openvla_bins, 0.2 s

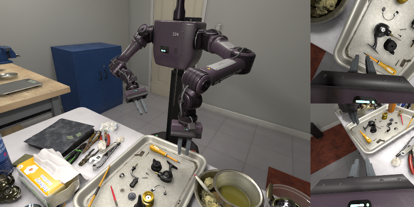R -60 39 880, 41 86 -30, -86 26 -43, 17. L 109 185 692, -6 94 32, -99 -10 9, 18. Camera 526, 5 -90 -43

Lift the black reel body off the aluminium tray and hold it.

148 145 101 114 115 120 39 106 133 113 126 123 126 41
